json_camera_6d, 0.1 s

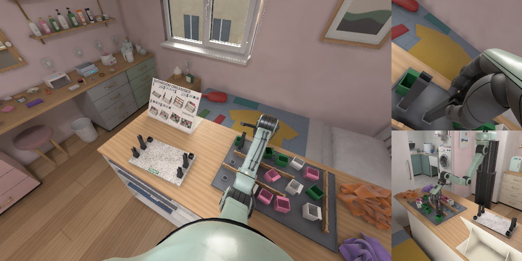R 347 47 891, 0 69 73, 53 -62 58, 15, tips 20 38 148, 31 73 150, 8 73 150, -13 49 76. Base. Camera 843, 0 -68 -73
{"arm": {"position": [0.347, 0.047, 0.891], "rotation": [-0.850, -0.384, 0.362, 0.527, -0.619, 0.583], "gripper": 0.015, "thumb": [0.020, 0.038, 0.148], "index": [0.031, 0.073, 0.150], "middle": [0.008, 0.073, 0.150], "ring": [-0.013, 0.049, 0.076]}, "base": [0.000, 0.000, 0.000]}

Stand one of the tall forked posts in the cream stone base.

{"arm": {"position": [0.344, 0.033, 0.870], "rotation": [-0.850, -0.384, 0.362, 0.527, -0.620, 0.581], "gripper": 0.000, "thumb": [0.020, 0.048, 0.147], "index": [0.030, 0.069, 0.149], "middle": [0.008, 0.067, 0.148], "ring": [-0.013, 0.049, 0.074]}, "base": [0.000, 0.000, 0.000]}
